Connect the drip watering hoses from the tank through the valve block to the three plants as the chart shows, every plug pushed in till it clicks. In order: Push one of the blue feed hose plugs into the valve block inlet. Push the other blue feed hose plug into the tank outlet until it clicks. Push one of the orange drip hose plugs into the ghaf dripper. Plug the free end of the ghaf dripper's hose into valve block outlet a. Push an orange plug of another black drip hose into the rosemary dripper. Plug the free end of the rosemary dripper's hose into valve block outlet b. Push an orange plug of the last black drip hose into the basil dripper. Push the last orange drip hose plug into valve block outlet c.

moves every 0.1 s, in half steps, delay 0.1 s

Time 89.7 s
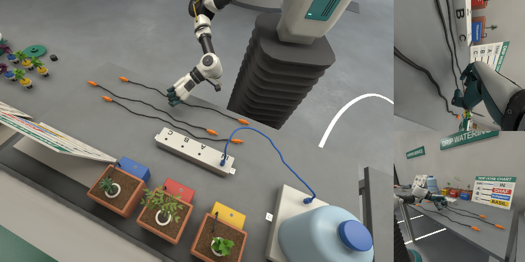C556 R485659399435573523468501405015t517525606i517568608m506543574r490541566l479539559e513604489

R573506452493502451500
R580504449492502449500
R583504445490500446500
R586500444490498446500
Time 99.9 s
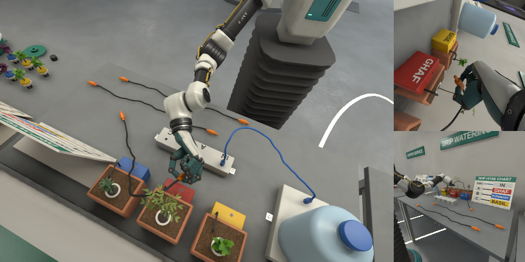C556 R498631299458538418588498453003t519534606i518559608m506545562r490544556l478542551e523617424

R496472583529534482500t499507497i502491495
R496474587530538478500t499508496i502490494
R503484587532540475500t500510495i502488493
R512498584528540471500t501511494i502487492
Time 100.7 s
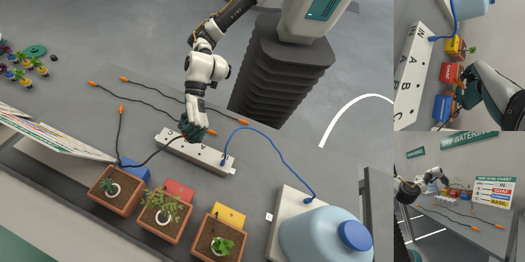C556 R501631334451580467555499416003t518534605i518559608m506545563r490544556l478542551e514616444

R565550540516530453500t501510495i503487492
R574554537514528452500t500506497i502491495m500500499
R580554533512526451500t500503498i502493496
R580548526512524451500i501493496
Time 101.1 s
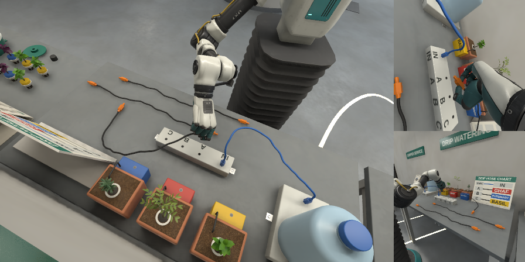C556 R514642344474596486534495406003t518534605i518559608m506545563r490544556l478542551e518620449

R579542522509524453500
R580540520510524451500
R583540517508522450500
R587540518508522450500
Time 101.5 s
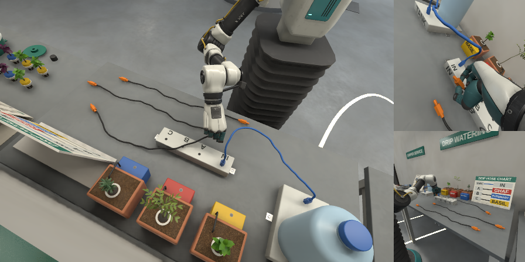C556 R532653350508600495514494401003t518534605i518559608m506545562r490544556l478542551e526626453

R583538517507522452500
R575536514507522454500
R554534509504516468500
R534534507504508482500
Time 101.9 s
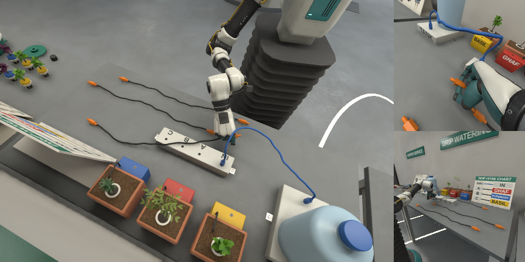C556 R550661354541591497496498400003t518534605i518559608m506545562r490544556l478542551e537631459

R516530503
R506528502
R502520501
hold
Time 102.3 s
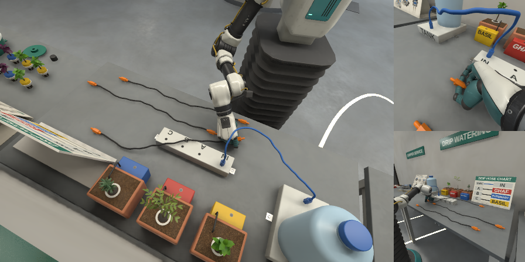C556 R555668355549587497493500400003t518534605i518559608m506545562r490544556l478542551e542633460

hold
hold
hold
hold
R501498496
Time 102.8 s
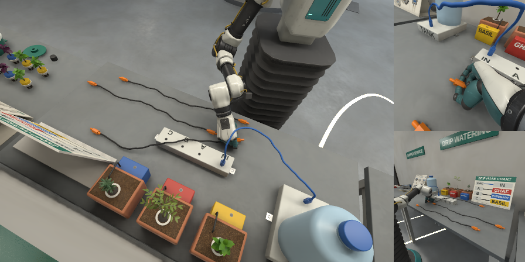C556 R555669355548588497493500400003t518534605i518559608m506545562r490544556l478542551e542633460

hold
R501498498
hold
hold
Rt499503499i501495497
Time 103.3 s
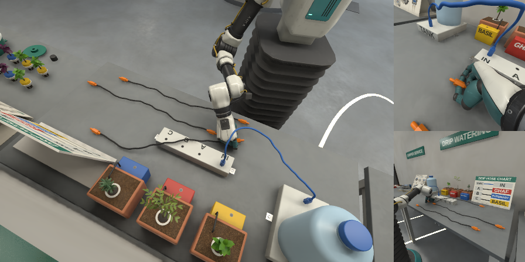C556 R555669354548588497493500400003t518534605i518559608m506545562r490544556l478542551e542633460

Rt500501500i501498499
Rt500499500i500501500
Rt501497500i500503500
Rt500495500i499505500
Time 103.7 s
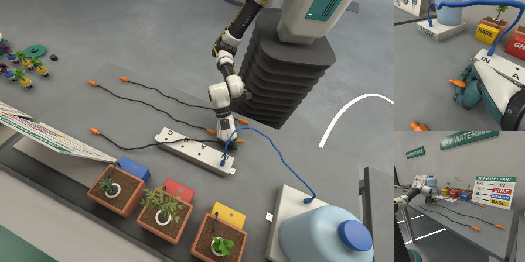C556 R555669354548588497493500400004t518533606i518560608m506545562r490544556l478542551e542633460

Rt499491500i498509499m500499505r500498503l500498503
Rt499494501i499507500m500498507r500499503
Rt499497500i499504500m500498508r500499505l501498507
R502496501m500500507r500499503l501499505
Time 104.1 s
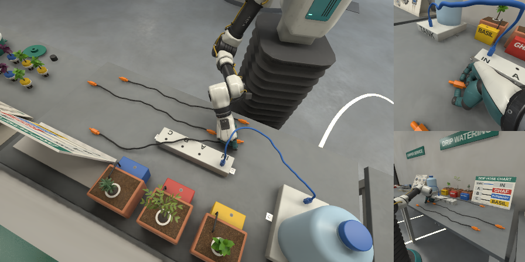C556 R555669354548588497493500400016t517525606i517568607m506544566r490542558l478541553e542633460

R503482509m500500505r500497504l501499505
R504466518r500498504l500500506
R504460520m500500502r500499504l500500504
R503466516r500500502l500500501
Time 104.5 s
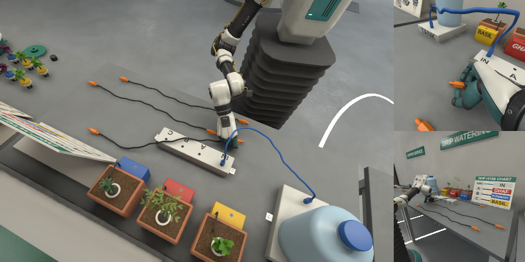C556 R555666356548588496493500400016t517525606i517569608m506543573r490540563l479539559e541632462

R503480509r500500502
hold
hold
Rl500500499
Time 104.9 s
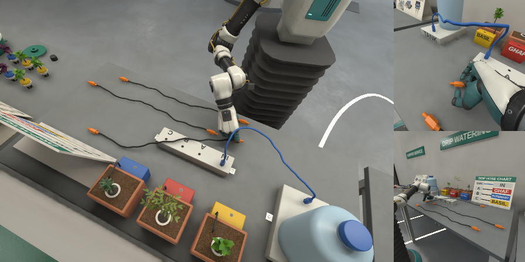C556 R555662359548588496493500400016t517525606i517569608m506543574r490540566l479539560e538631464

hold
hold
hold
hold
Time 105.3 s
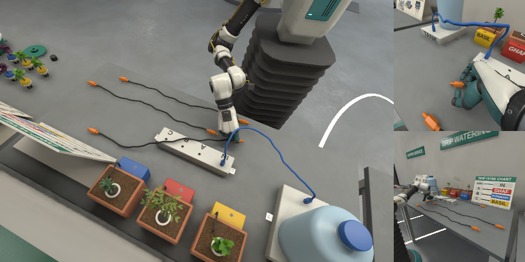C556 R555662358548587497493500400016t517525606i517569608m506543574r490540566l478539560e538631464

hold
R503502492500490500500t500502500i500498500
R501508485500482500500t501507499i501493498m500500498r500501498l501500498
R500514481500476500500t500503499i500497499m500500499r500501499l501500500
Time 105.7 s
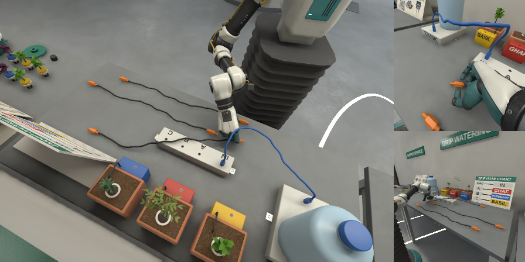C556 R555662358548588498495500400016t517525606i517569608m506543574r490540566l478539559e538631463

R502518482500474500500t501508497i501493497m500500498r500501498l500500498
R502522488500482500500t500498501i500502501m500500501r500500501l500500501
R502524494
R503518499i499504502
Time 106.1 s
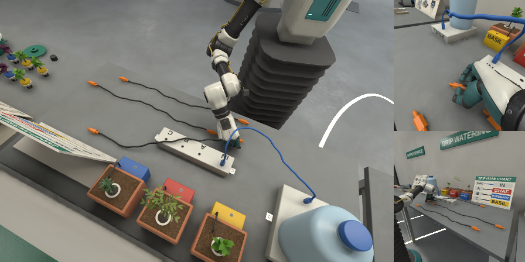C556 R555666355548587506511500401006t518532604i518563606m507543573r490541565l479539558e536631456

R502512501
hold
hold
hold
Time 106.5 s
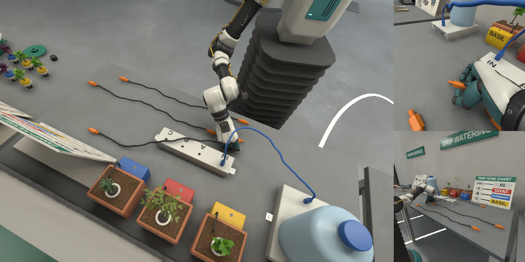C556 R555670355548587506512500401012t517528606i517567608m507543574r490540566l479539559e538632455

Rt500505500i500495500
hold
hold
Ri501495500
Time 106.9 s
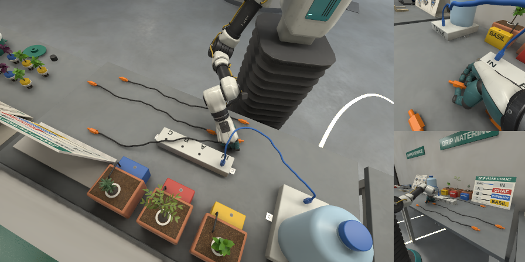C556 R555670355548587506511500401007t517531606i518563608m507543574r490540566l479539559e538632455

Rt500497500i501495500
Rt500499499i500498499
Rt501506497i501493496m500500498r500500498l500500498
Rt501513494i502489493m500500497r500500497
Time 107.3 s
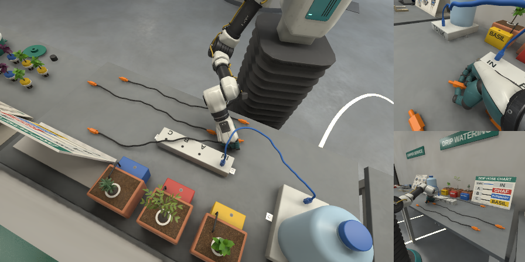C556 R555670355548587506511500401007t517530607i518560608m507543574r490540566l479539559e538632455

Ri502490495m500500497l501500497
R502492501t501512495i502489495m500500497r500500497
R502482501t501508497i502492497m500500497r500500497l501501498
R503468499t500506497i501493497m500500497l500500498
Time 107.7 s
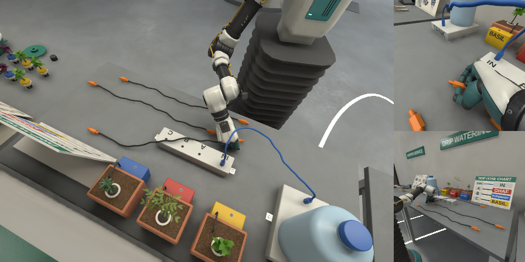C556 R555669355548587506511500401004t518532606i518559607m507543571r490540563l479539556e538632455

R501456498499500502500t501507497m500500497r500500497l500500498
R499444496493496508500m500500497l500500498
R496438492489492513500
R496448492489490515500m500500497r499501497l500501498
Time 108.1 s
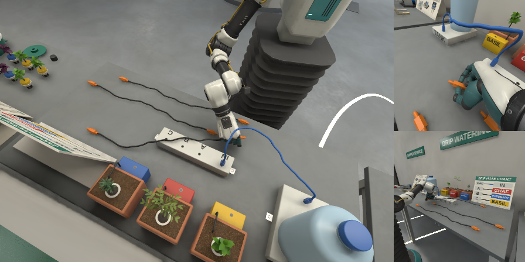C556 R555661354546589504512498401004t518532607i518559608m507543567r491540560l479539554e535630455

R497464495492492512500
R499480496496496507500
Rm500501499r500501499l500501499
hold
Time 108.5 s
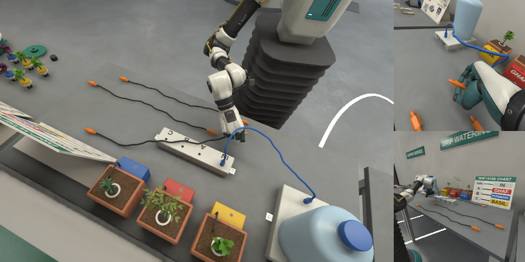C556 R553653353538592501518494402003t518533607i518559608m507543564r490541557l479540552e532629454

hold
Rm500501499r500501499l500501499
hold
R503490509496496505500
R503476524488490511500
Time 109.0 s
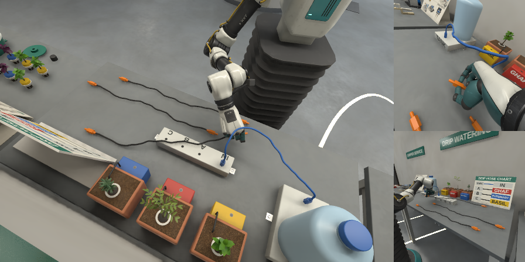C556 R553653353538592501518494402004t518533607i518559608m507545563r490542556l478542551e532629454

R502460539479484518500
R499448552470476526500
R495442547467472529500t500507496r500501500
R486442525467472529500t500508495i502491495
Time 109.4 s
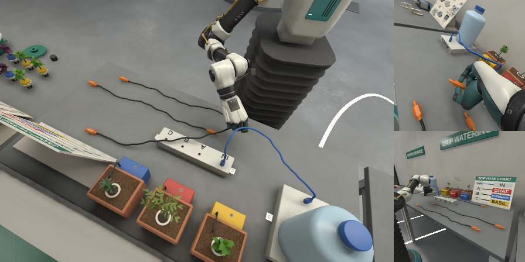C556 R552646360526596491530483406004t518533607i518559608m507545562r490542556l478542551e523623464

R477448501467474531500t500510495i502490494
R472460484467476535500t500509495
R469468473467480537500t500507496i502492495
R464470463466482539500t499505497i501493496
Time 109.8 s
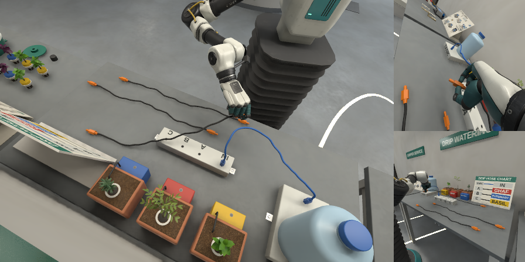C556 R547636361507595471553471420004t518533606i518559608m507545562r490543556l478542551e505605469

R458472455466482539500
R452472446466482539500
R448476441466482539500
R449480437466482539500
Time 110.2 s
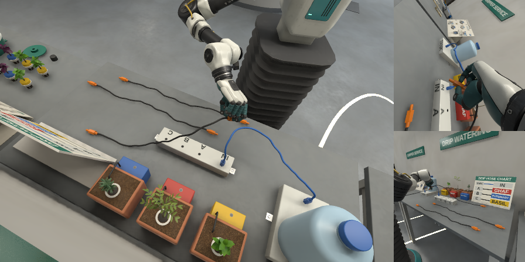C556 R537630351488584447571471436004t518533606i518559608m507545562r490543556l478542551e503601467

R449482432468484538500
R445484425474488535500
R443488418477492530500
R441490411480496529500t500506497
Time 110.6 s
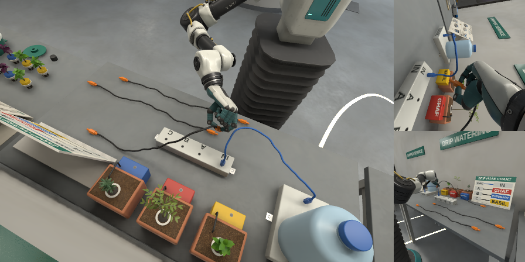C556 R525626336475565428584479451004t518533606i518559608m507545562r490543556l478542551e506608459

R440494407482498528500t500508496i502491495
R441498405483498526500t500509495i502490494
R443500405483496526500t500511494i502488493
R446502408482496528500t501513493i503487492
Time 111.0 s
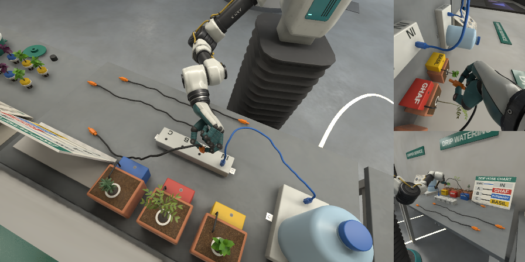C556 R511624316466549420589489456004t518533606i518559608m507545562r490543556l478542551e516617441

R451508419485498527500t501514492i503486491
R460520436486498523500
R475528460488496517500
R488532485492496512500
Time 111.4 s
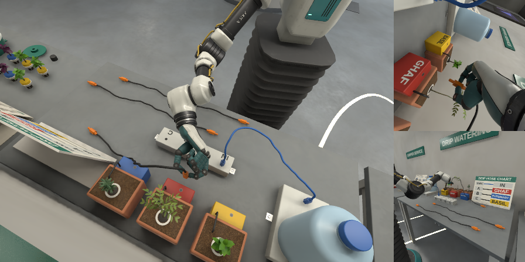C556 R502626299461534415591499458004t518533606i519559608m507545562r490543556l478542551e523616424

R497524501495498509500t500513493i502487492
R503510505t500508495i501491495
R503500503t499505497i500494497
hold
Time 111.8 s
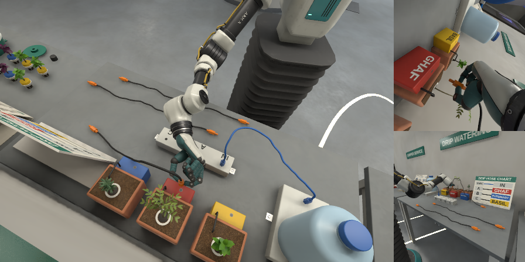C556 R499632296461526412592504460004t518533606i518559608m507545562r490543556l478542551e524616422

hold
Ri501493496
hold
R503496503
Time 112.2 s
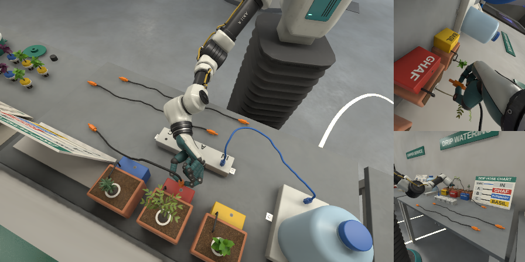C556 R499632296461526412592504460004t518533606i518559608m507545562r490543556l478542551e524616422

R504496506
hold
hold
R502494501
hold
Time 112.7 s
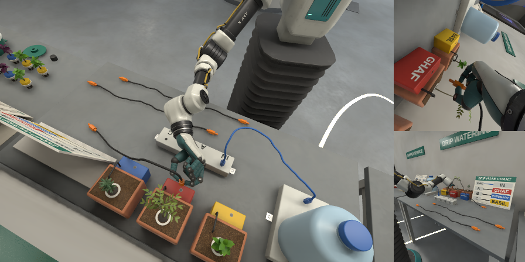C556 R499632296461527412592504460004t518533606i518559608m507545562r490543556l478542551e524616422

hold
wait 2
R502510501504500499500
R502524501509500499500
R501532498509500497500
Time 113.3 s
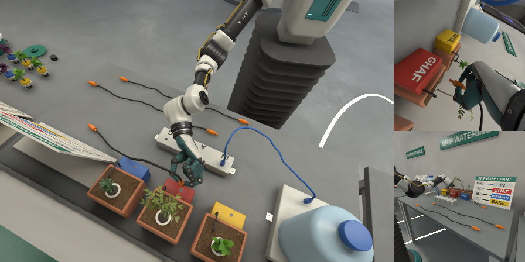C556 R499634296461529413592504460004t518533606i518559608m507545562r490543556l478542551e524616422

R501532498509500497500
R501528498509500497500
R502522501509500499500
R502508501504500499500
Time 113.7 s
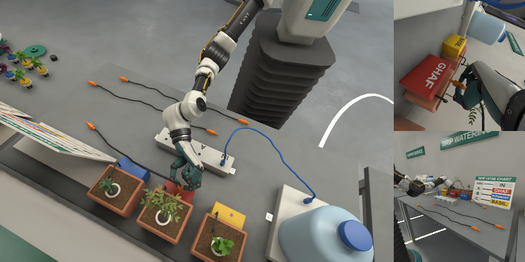C556 R499642295462536415592505461004t518533606i518559608m507545562r490543556l478542551e526616418

hold
R501496503
hold
hold
R502502501
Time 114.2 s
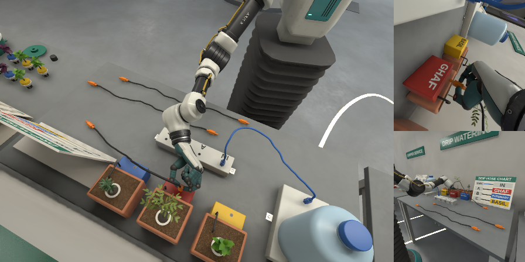C556 R499643295462537415592505461004t518533606i518559608m507545562r490543556l478542551e526616417

R502508501502500501500
R501510503
R503506505
R504504508
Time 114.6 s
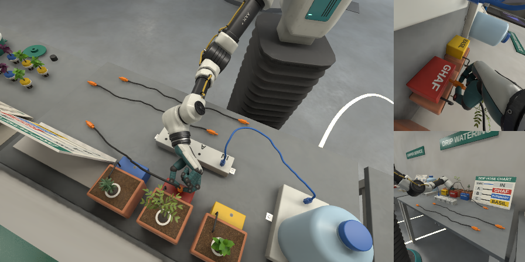C556 R499645295462537416592506461004t518533606i518559608m507545562r490543556l478542551e527616417

R507502511
R505506510499500496500t500506497
R502508507498500493500t501508496i502491495
R501506504497500495500t501509495i502489494
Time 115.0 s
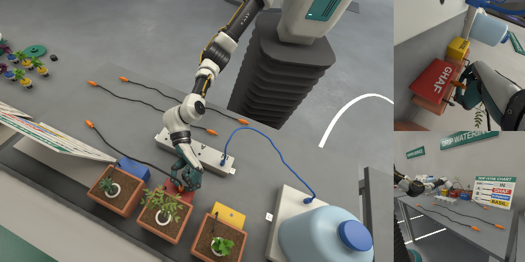C556 R499646296462537415592505461004t516533607i518559608m507545562r490543556l478542551e527616418

Rt502511494i502488493
Rt503512493i503486492
Rt503514492i503485491
Rt504517490i504482489
